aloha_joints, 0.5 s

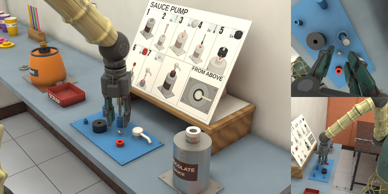R joints 149 -13 -20 115 32 -43 -35, 658 -308 66, 0 0 -100, -1 -100 0, 36. Torso joints 464. Camera -240 -538 599, 88 14 -45, 15 -99 -2
[2.595, -0.226, -0.352, 2.007, 0.555, -0.743, -0.619, 0.32, 0.464]

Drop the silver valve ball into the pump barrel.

[2.588, -0.219, -0.345, 2.017, 0.561, -0.713, -0.625, 0.21, 0.464]
